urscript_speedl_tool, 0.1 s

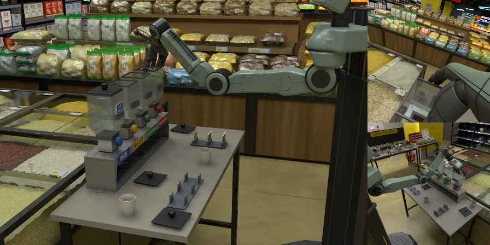R -161 432 2066, -33 94 10, 29 0 96, 115, tips 19 -13 147, 30 125 149, 8 126 150, -13 49 77. Base. Camera 1512, 0 32 95, 100 1 0

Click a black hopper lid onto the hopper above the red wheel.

speedl(in_tool([0.048, 0.004, -0.124, 0.00, 0.00, 0.00]), a=5)
rq_move(0)
set_thumb([0.000, 0.000, 0.000])
set_index([0.000, 0.000, 0.000])
set_middle([0.000, 0.000, 0.000])
set_ring([0.000, 0.000, 0.000])
set_base([0.000, 0.000, 0.00])
